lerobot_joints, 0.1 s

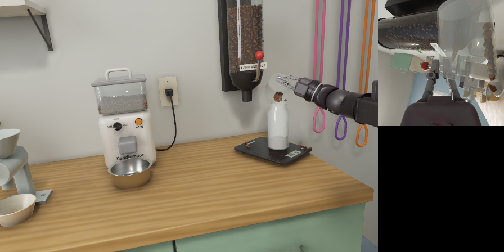R joints -44 92 108 -58 43 -19, 566 650 259, 13 92 36, -4 37 -93, 5. Torso joints 589. Camera -370 373 378, 79 56 -27, 56 -83 -8
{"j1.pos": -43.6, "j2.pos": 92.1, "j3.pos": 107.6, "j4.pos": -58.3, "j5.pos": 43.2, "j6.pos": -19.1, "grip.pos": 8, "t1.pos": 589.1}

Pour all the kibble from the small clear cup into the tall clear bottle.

{"j1.pos": -43.6, "j2.pos": 92.2, "j3.pos": 107.6, "j4.pos": -58.4, "j5.pos": 43.5, "j6.pos": -19.7, "grip.pos": 0, "t1.pos": 589.1}
